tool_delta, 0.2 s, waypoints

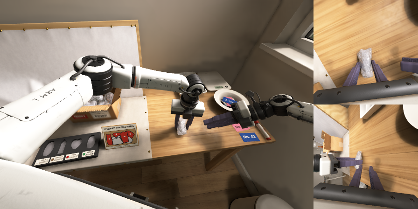R 243 471 300, -76 64 10, 64 77 -9, 26. L 125 510 313, 0 100 0, 99 0 -13, 44. Base. Head 15 48. Camera 530, 0 74 67, 100 0 0

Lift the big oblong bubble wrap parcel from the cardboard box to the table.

R500500500500500500499 L500499503500500500497 B500500500
